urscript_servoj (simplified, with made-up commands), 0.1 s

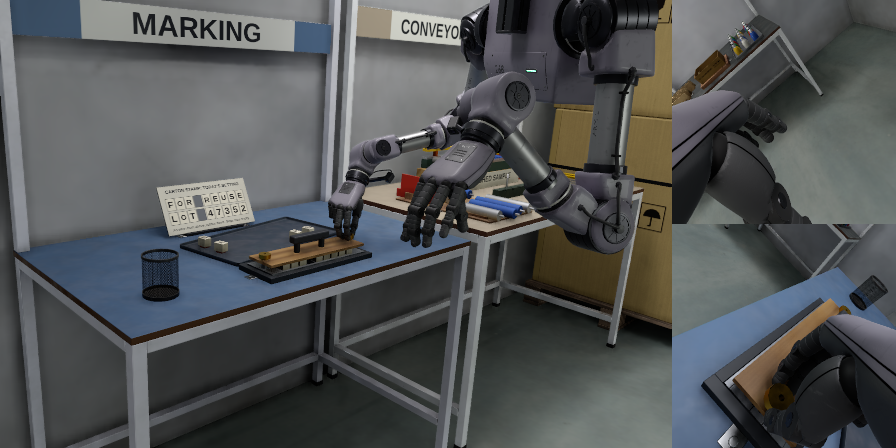R joints -29 42 115 59 -50 -38, 308 -357 54, -1 0 -100, 70 71 -1, 21, tips 15 29 124, 22 64 125, 5 64 125, -12 41 58, -27 38 54. L joints -4 7 139 -9 -101 23, 380 330 260, 1 0 -100, -91 -42 0, 96, tips 15 12 123, 26 -105 124, 5 -106 125, -16 -106 122, -40 -102 103. Torso joints 509. Base. Camera 773 1148 501, -26 -93 -26, -96 26 5
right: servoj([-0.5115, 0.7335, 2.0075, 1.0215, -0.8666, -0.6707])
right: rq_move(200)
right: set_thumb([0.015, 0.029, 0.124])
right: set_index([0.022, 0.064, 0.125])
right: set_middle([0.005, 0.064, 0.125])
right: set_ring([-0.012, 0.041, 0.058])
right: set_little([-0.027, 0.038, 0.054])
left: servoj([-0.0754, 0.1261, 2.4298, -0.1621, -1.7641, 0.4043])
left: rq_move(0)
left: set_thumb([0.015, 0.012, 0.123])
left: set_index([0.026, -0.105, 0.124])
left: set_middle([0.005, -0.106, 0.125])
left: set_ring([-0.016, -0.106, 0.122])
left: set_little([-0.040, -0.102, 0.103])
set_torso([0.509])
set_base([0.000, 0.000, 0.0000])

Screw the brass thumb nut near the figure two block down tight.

right: servoj([-0.5855, 0.5848, 2.0606, 0.5871, -0.7722, -0.1751])
right: rq_move(239)
right: set_thumb([0.017, 0.046, 0.118])
right: set_index([0.021, 0.055, 0.122])
right: set_middle([0.005, 0.054, 0.121])
right: set_ring([-0.011, 0.041, 0.057])
right: set_little([-0.027, 0.039, 0.053])
left: servoj([-0.0766, 0.1275, 2.4302, -0.1625, -1.7634, 0.4046])
